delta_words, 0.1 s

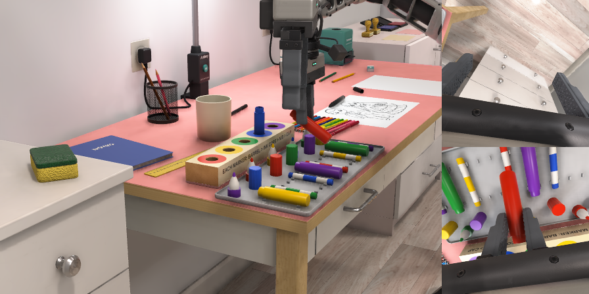R 165 352 1319, 6 100 -3, -51 0 -86, 22. L 93 191 854, 0 100 0, -19 0 -98, 110. Base. Camera 1212, 0 30 95, 100 1 0

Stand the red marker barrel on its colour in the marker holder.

R left 29 up 6 near 14 tipaway 5 tipleft 8 close 6 L right 0 B500500500
